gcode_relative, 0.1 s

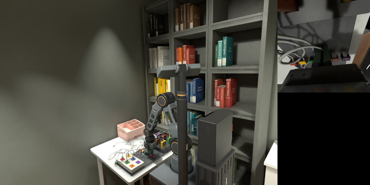R 355 -3 32, 0 -2 -100, -100 -4 0, 3. Base. Camera -495 832 762, 74 -65 -18, -67 -74 -6

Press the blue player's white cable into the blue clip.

G91 G1 X3.5 Y-0.5 Z0.0 A0.0 B0.0 C-1.0 S3.6
